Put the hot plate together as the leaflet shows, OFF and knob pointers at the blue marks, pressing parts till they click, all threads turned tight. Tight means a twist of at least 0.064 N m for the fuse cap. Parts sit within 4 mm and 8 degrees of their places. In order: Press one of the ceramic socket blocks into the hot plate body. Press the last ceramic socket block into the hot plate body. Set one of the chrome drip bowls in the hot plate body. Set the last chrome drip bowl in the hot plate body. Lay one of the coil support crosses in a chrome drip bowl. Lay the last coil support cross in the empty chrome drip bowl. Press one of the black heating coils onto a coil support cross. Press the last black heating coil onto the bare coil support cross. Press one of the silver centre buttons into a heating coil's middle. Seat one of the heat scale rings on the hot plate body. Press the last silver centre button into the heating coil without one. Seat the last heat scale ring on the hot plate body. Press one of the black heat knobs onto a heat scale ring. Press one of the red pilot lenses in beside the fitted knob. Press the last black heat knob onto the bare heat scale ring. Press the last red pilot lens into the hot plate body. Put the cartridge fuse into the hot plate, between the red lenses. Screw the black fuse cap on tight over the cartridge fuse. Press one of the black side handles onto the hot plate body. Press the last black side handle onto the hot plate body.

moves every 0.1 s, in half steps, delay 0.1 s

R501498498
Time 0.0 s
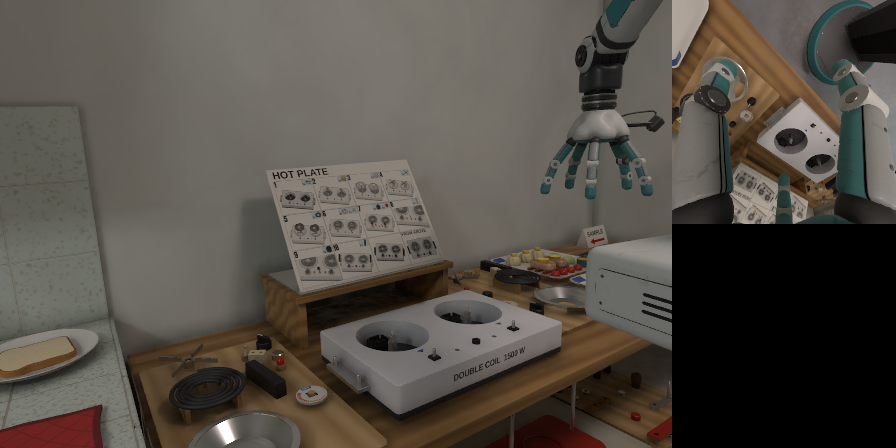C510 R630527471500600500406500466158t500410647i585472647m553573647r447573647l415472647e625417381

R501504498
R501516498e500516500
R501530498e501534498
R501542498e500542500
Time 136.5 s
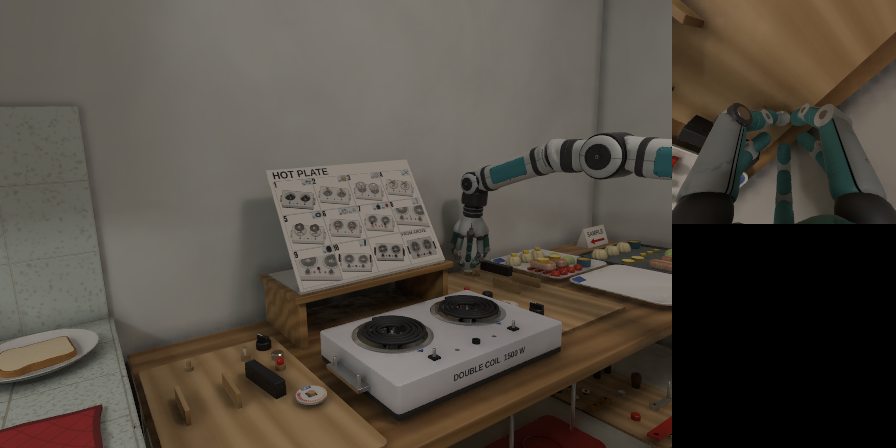C510 R604596595494599511470488595036t500474647i525492646m515521646r485521647l475492647e656513500

R502498497
hold
hold
hold
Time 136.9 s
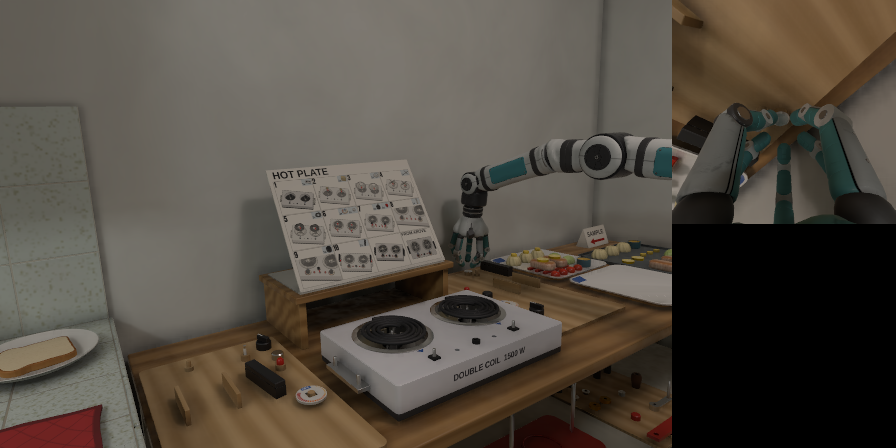C510 R604596595494599511470488595036t500474647i525492646m515521646r485521647l475492647e656513500

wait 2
R502516497501498498500
R502534497
R502536497
R501524498500500500500
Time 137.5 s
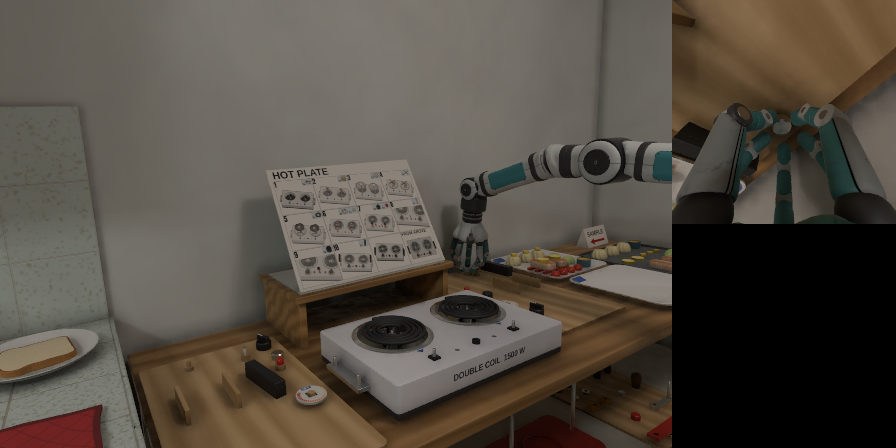C510 R604602595495599511469488594036t500474647i525492646m515521646r485521647l475492647e656517501

R502512497
R504502498
Rt500503500i497501500m498498500r502497500l503501500
Rt500504500i496501500m497496500r503496500l505501500
Rt500504500i496501500r503496500l505501500
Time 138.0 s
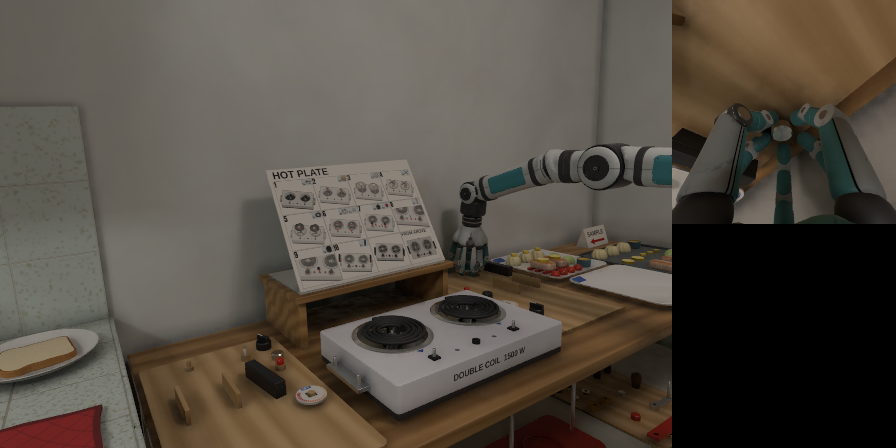C510 R604604594495599511469488594033t500476646i524492646m514520646r485520647l476493647e656519501

Rt500504501i495501500m497496500r503496500l505501500
Rt500504501i496502500m497496500r503496500l505501500
Rt500504501i495502500m497496500r503496500l505502500
Rt500499500i495502500m500499500r500499500l501500500
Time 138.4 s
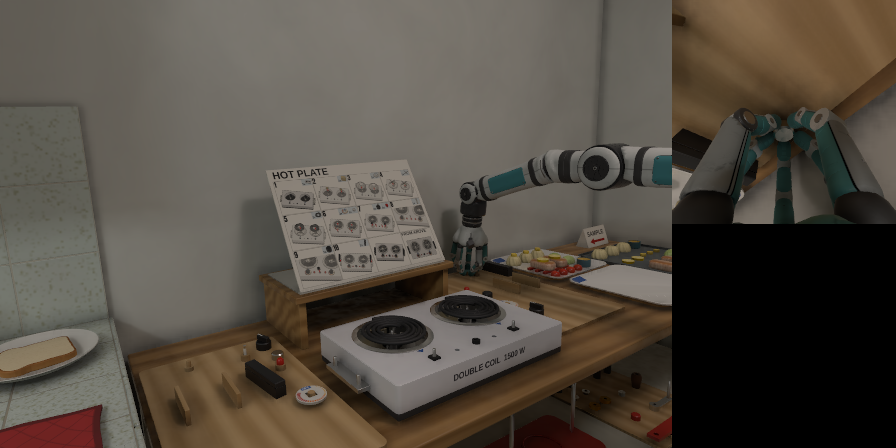C510 R604604595495599511469488594023t500481647i519494647m512516647r488516647l481494647e656519501

Rt500501499i499500500m499498499r502498499l503501499
Rt500505497i495502497m496494496r505494496l507502496
Rt500509496i491503494m493490494r507490494l512504494
Rt500510495i488504493m491488493r509488492l514504492
hold
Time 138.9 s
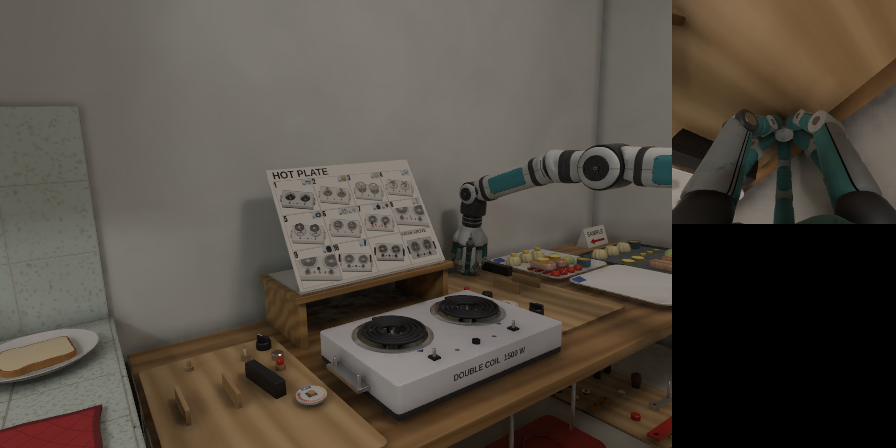C510 R604604595495599511469488594021t500483646i517495646m511515647r489515647l482495647e656519501

Rt500509496m491490494
Rm491490493
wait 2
R504474498
R502446497
R499412490499508502500
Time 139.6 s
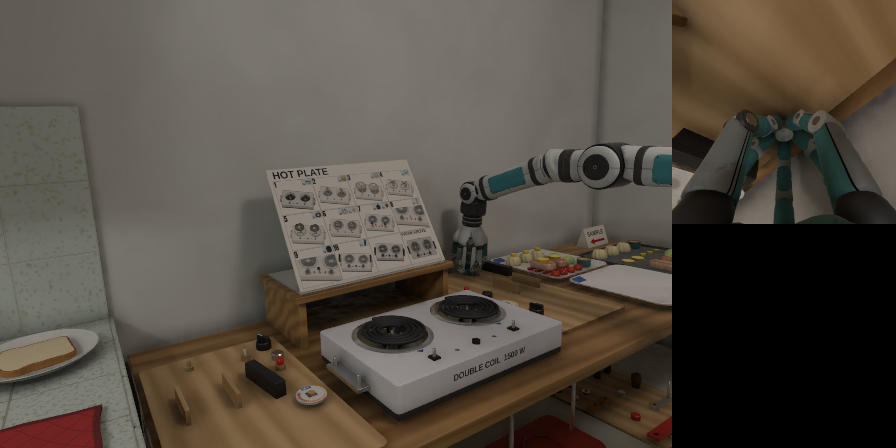C510 R604600595495599511469488594020t500483647i517495646m511515647r489515647l482495647e656515500

R497396477497516501500
R490396457498520499500
R485412438498524499500
R478432415498528499500
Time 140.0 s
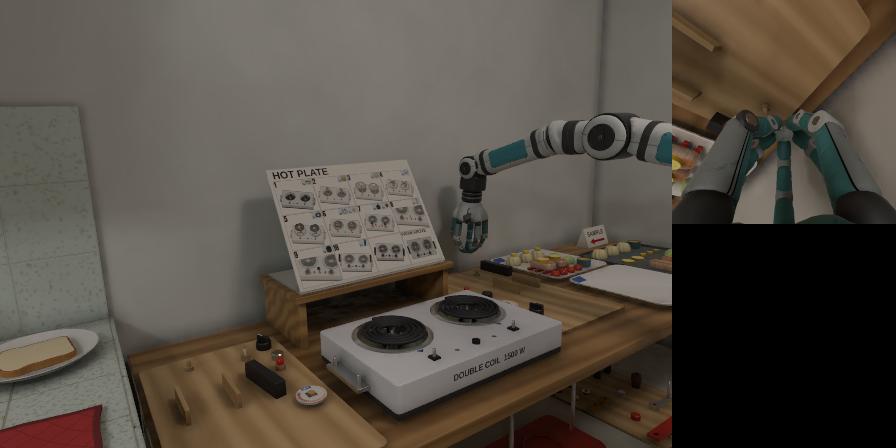C510 R602580588496599511481489598020t500483647i517495646m511515647r489515647l482495647e656493494

R472454398498532499500
R468474389498534499500
R467488386498534499500m491491493r508488493l514502493
R467500386498536499500
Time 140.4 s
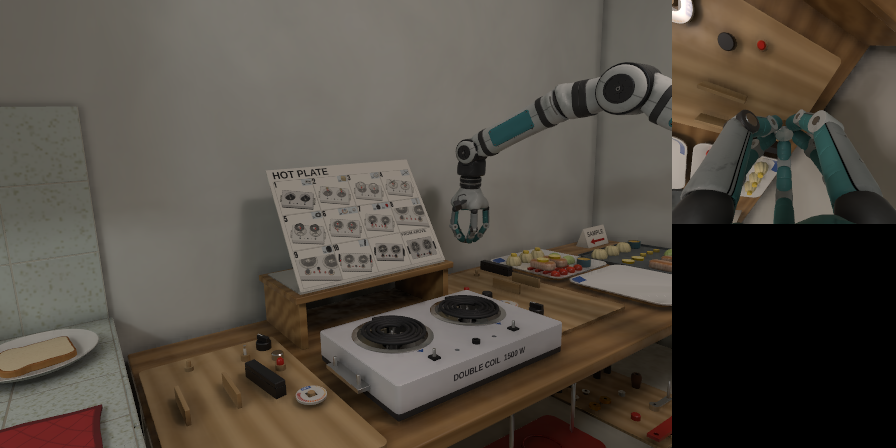C510 R595571565499599511506489599020t500483647i517495646m511515647r489515647l482495647e654473480

R467504386498538499500
R467506386497540501500
R468508384497540501500
R467508386500538500500
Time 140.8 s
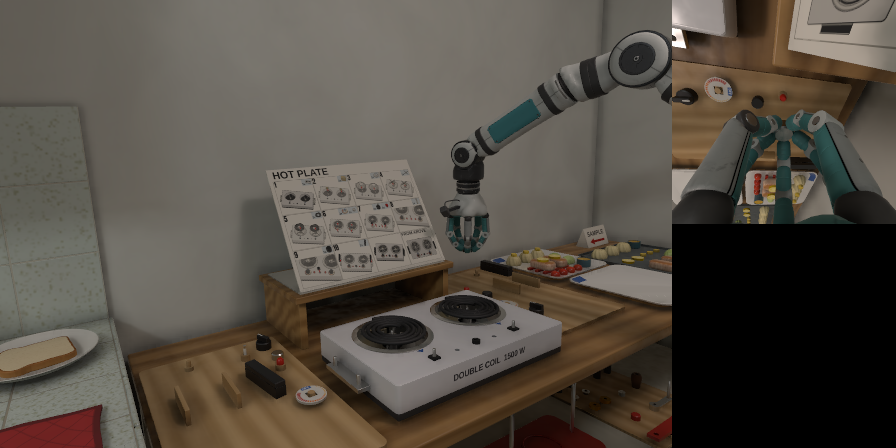C510 R587573540502599510535490593020t500482647i517495646m510515646r489515647l482494647e651465468

R467506386501536498500
R467506386500536500500
R467508386500536500500
R467508386500532500500
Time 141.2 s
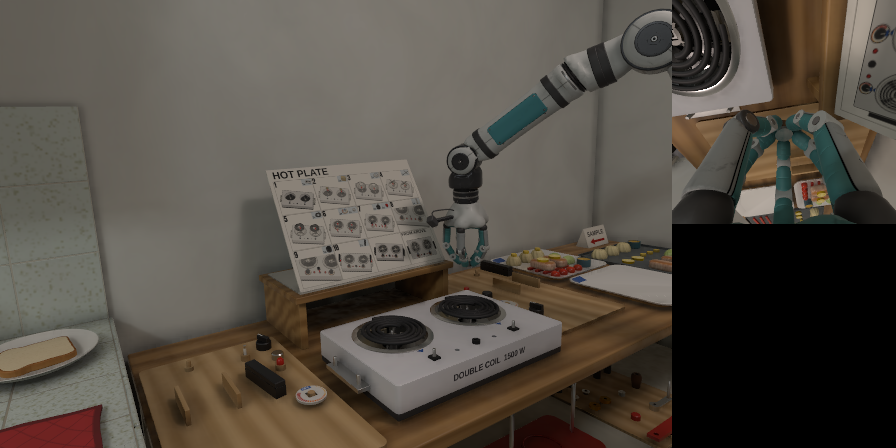C510 R578575511506599510562489578020t500482647i517495646m510515646r489515647l482494647e648460457

R467510386500528500500
R470510392500524500500i489503494m492491494r509489493l514504493
R473512403500520500500
R481516426500514500500
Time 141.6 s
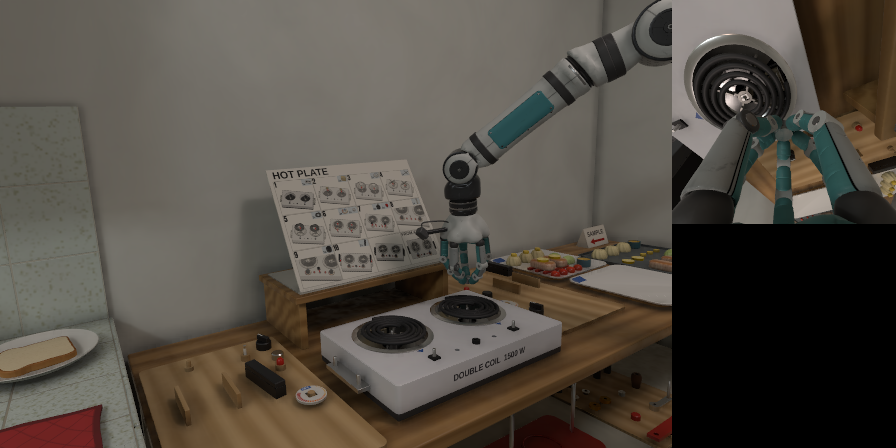C510 R571578487508599509575488565020t500482647i517495646m510515646r489515647l482494647e644459447

R488518449498508499500
R495518474
R501518491499502502500
R503512499
